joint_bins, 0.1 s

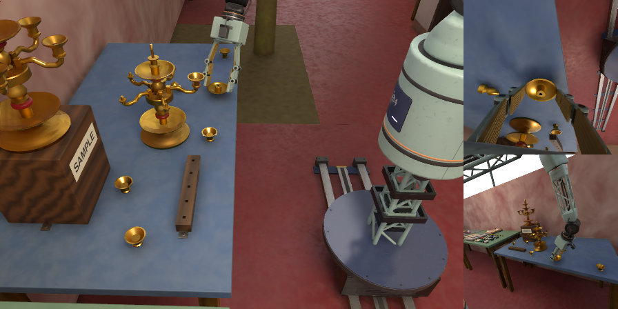R joints 38 63 102 54 37 -155, 698 -320 48, 20 46 -86, -91 40 0, 86. Torso joints 217. Base. Camera 595 912 784, 3 -74 -67, -100 -4 0

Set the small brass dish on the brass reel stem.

126 122 131 127 129 134 111 128 128 128 128
